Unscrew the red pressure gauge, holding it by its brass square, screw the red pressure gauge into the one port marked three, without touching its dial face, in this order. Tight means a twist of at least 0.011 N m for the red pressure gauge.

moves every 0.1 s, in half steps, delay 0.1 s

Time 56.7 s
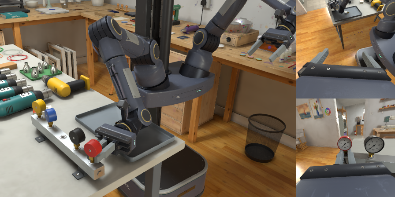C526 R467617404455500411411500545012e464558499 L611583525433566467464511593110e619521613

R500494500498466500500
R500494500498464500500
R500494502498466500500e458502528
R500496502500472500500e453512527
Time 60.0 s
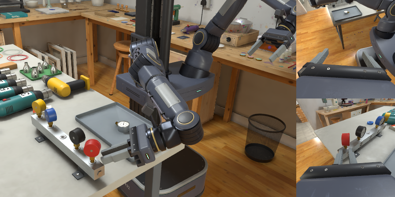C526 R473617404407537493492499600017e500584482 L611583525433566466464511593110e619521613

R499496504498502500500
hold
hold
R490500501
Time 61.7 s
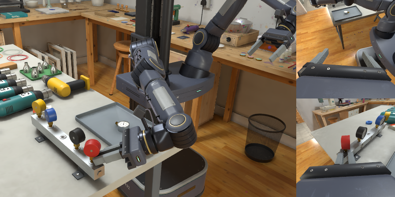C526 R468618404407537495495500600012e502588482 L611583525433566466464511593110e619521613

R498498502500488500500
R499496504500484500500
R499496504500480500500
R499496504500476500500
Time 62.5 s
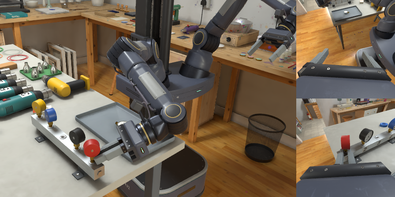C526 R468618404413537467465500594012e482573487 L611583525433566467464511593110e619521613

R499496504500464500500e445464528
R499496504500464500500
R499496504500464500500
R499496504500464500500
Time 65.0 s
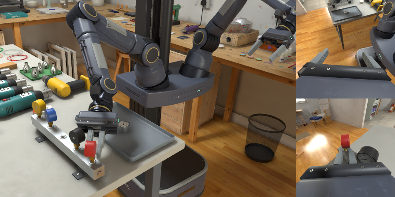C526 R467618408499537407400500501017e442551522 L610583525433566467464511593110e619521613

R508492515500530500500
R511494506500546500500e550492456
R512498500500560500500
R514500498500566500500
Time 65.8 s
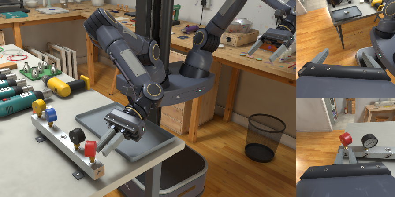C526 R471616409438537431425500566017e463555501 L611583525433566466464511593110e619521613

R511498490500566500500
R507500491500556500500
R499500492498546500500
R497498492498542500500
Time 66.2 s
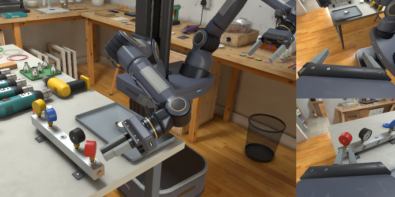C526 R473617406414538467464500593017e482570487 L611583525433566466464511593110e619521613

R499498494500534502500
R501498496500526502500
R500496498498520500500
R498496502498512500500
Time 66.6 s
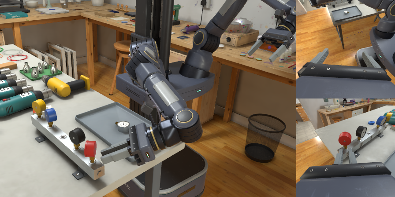C526 R473617405408538491490499600017e499584483 L611583525433566466464511593110e619521613

hold
hold
hold
R490500501
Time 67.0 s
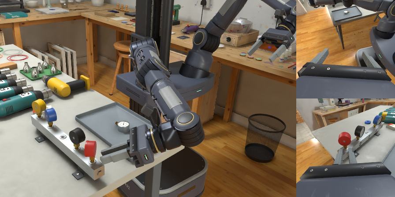C526 R473617404407538496496500600017e506589482 L611583525433566466464511593110e619521613

R482502501
R478502503
R482502503
R488500502
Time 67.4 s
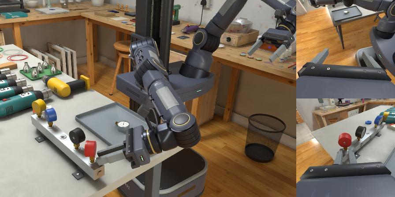C526 R470617404407537496496500600017e503588482 L611583525433566466464511593110e619521613

R494500503500500500492
R497500505
hold
hold
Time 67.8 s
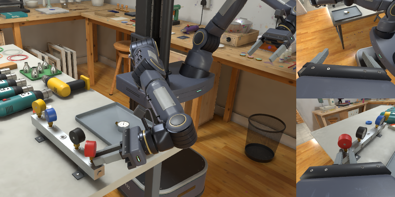C526 R468618404407537496496500600017e502588482 L611583525433566466464511593110e619521613

hold
hold
hold
R500498502500496500500
R500498502500492500500
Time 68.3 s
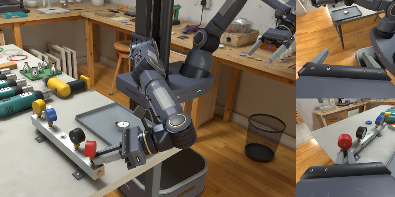C526 R468618404407537496496500600012e502588482 L611583525433566467464511593110e619521613

R500496502500488500500
R498496502500484500500
R499496504500480500500
R499496504500476500500
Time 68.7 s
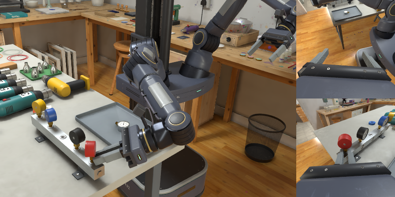C526 R468618404408537488487500599012e494582483 L611583525433566467464511593110e619521613

R499496504500474500500
R499496504500472500500
R499496504498466500500
R499496504500464500500
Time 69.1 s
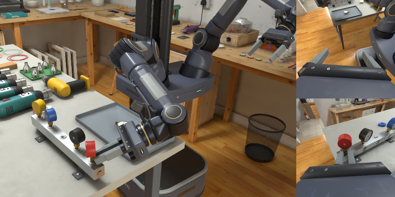C526 R468618404412537470468500595012e482572487 L611583525433566467464511593110e619521613

R499496504500466500500e449466528
R499496504500466500500
R499496504500464500500
R499496504500462500500
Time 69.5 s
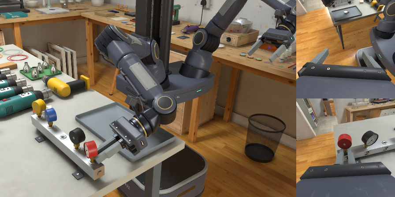C526 R468618405424537447443500582012e470563493 L611583525433566467464511593110e619521613

R499496504500464500500
R498496502500464502500
R498496502500464502500
R496496503500464500500
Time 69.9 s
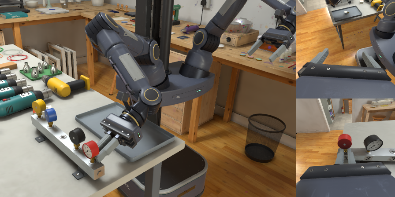C526 R468618405442537427422500562012e461556502 L611583525433566467464511593110e619521613

R496496503500464500500
R496496503500464500500
R498496502498466500500
R498496502498466500500
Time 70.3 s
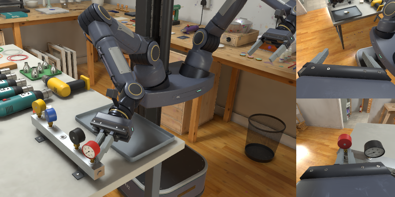C526 R467618405465538414407500537012e454550510 L611583525433566467464511593110e619521613

R498496502500464500500e460504532
R496498503500464502500
R496498503500472502500
R498498502500480500506
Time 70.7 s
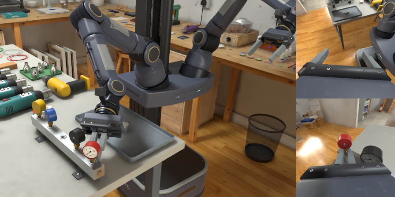C526 R467618405491537408401500510012e445551518 L610583525433566467464511593110e619521613

R498498502500490500500
hold
hold
hold
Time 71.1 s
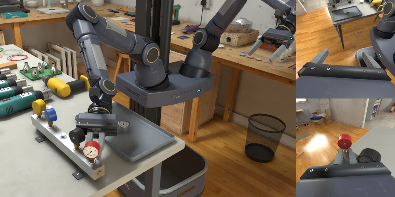C526 R467618405500537407400500500018e442553520 L611583525433566467464511593110e619521613

R501496508
R502494514
R501492522500502500500
R501490524500508500500
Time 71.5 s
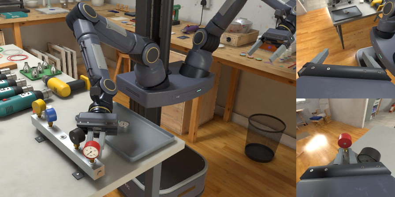C526 R467618407499538407400500501018e442552521 L611583525433566467464511593110e619521613

R505490521498518500500
R508494515500530500500
R511496506500546500500
R512496500500560500500
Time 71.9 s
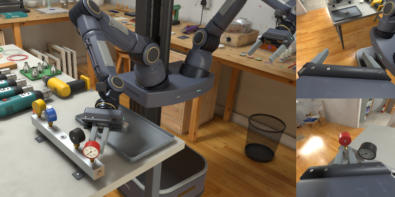C526 R468617411487537408401500514018e446548520 L611583525433566466464511593110e619521613

R512498496500566500500
R514498496500568500500
R513500494500568500500
R513498492500570500500
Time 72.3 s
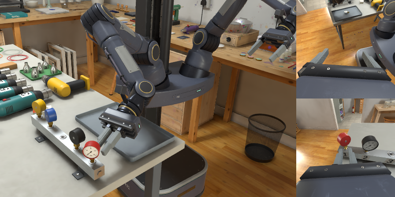C526 R470616409448537423417501556018e459552505 L611583525433566466464511593110e619521613

R511498490502568500500
R511498490502564500500
R505500493500556502500
R503500492498548502500
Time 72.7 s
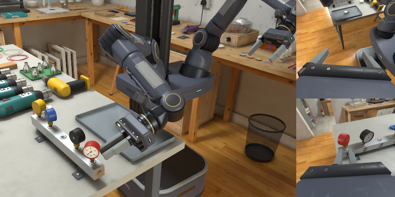C526 R472616407418538458455500589018e477565490 L611583525433566466464511593110e619521613

R499500492498542500500
R499498494500534500500
R499498496500528500500
R500496500498522502500
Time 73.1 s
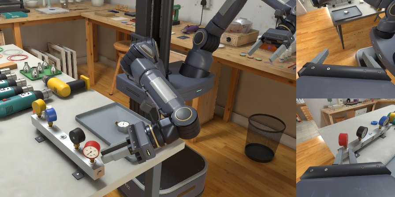C526 R473617405408538486485500599018e495580483 L611583525433566466464511593110e619521613

hold
hold
R496496503500500500500
hold
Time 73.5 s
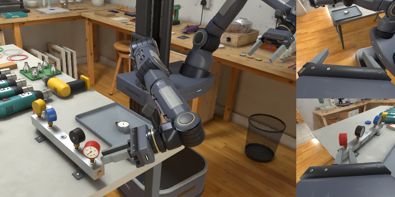C526 R473617404407537495495500600018e505588482 L611583525433566466464511593110e619521613

hold
R490498503
R480500503
R478502501
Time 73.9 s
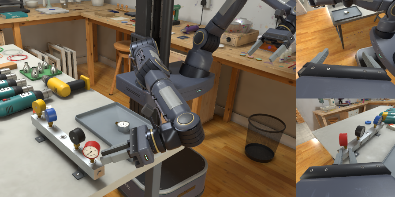C526 R472617404407537496495500600018e505588482 L611583525433566466464511593110e619521613

R482502503
R488502504
R492500503498500500492
hold
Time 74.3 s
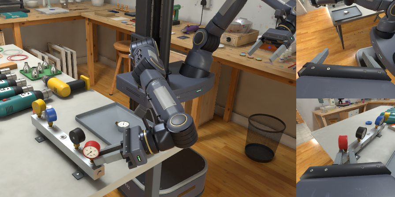C526 R468618404407537496495500600018e502588482 L611583525433566466464511593110e619521613

hold
hold
hold
R500498502500498500497
R500498502500494500500
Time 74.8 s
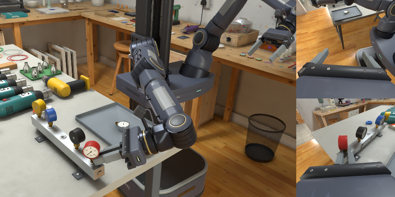C526 R468618404407537495495500600012e502588482 L611583525433566466464511593110e619521613

R500498502500488500500
R499496504500484500500
R499496504500480500500
R499496504500476500500
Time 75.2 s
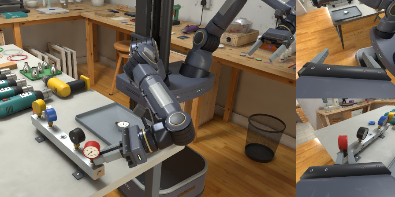C526 R468618404408537488488500599012e494582483 L611583525433566467464511593110e619521613

R499496504500472500500
R499496504500470500500
R499496504500468500500e445464522
R499496504500466500500
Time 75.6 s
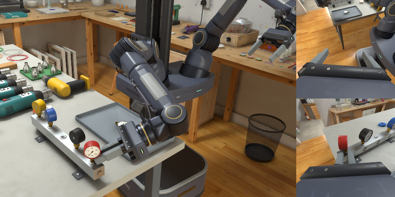C526 R468618404412537470468500595012e482572487 L611583525433566467464511593110e619521613

R499496504500464500500
R499496504500462500500
R499496504500464500500
R499496504500466500500
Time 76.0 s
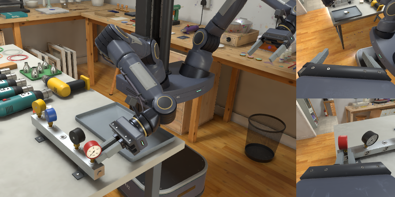C526 R468618405424537446442501582012e470563494 L611583525433566467464511593110e619521613

R499496504500464500500
R499496504500464500500
R496496503500464500500
R496496503500464502500
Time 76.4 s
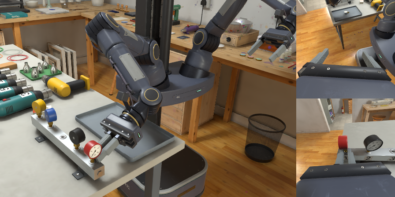C526 R468618405442537428422501563012e461555501 L611583525433566467464511593110e619521613

R496496503500464502500
R496496503500464500500
R498496502500464500500
R498496502498464500500
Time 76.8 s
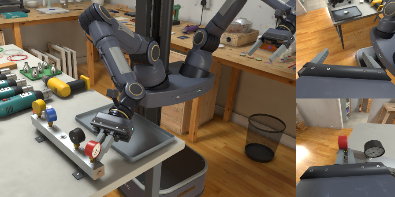C526 R467618405465538414408501538012e454550510 L611583525433566467464511593110e619521613

R498496502498464500500
R496498503500466500500
R496498503500470502500
R498498502500478502506
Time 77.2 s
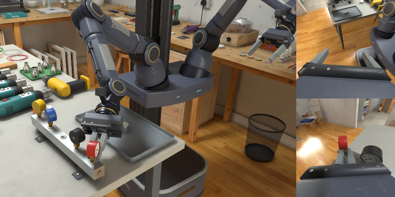C526 R467618405490537408401501511012e447550517 L611583525433566467464511593110e619521613

R498498502500490500500
hold
hold
hold
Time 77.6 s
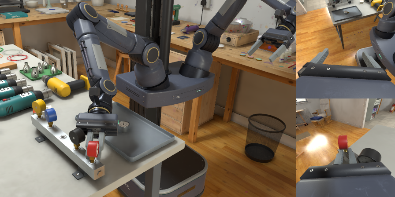C526 R467618405500537407400501500018e442552520 L611583525433566466464511593110e619521613

R499496508
R500494514
R501492520500502500500
R501490524498508500500
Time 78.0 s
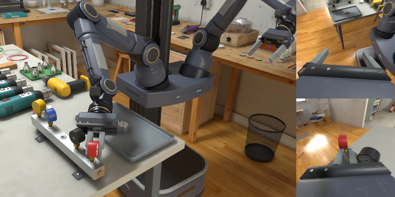C526 R467618407499537407400500501018e442551521 L610583525433566467464511593110e619521613

R505490521494518501500
R508492515492530501513
R511496504488546502500e533514451
R512498498484558504500
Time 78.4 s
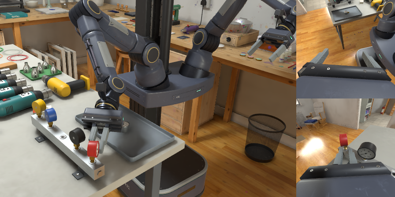C526 R468616410487534407401500514018e446548520 L611583525433566466464511593110e619521613

R514500496485564506500
R511498494485566508500
R511500492485568510500
R509502491488566512500
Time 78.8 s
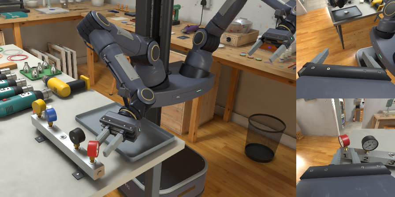C526 R470616409446523419417501555031e456558503 L611583525433566466464511593110e619521613

R507500491490566514500
R507498491490564514500
R505500493492556513500
R497500494496546513500
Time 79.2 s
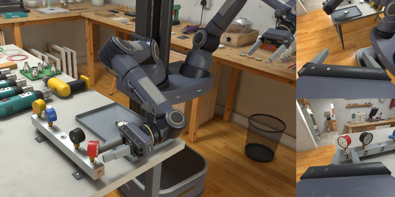C526 R472617406412511453453500588031e477576487 L611583525433566466464511593110e619521613

R497500494496540511500
R499498496495532509500
R499498496499524506500
R498496500499520506500
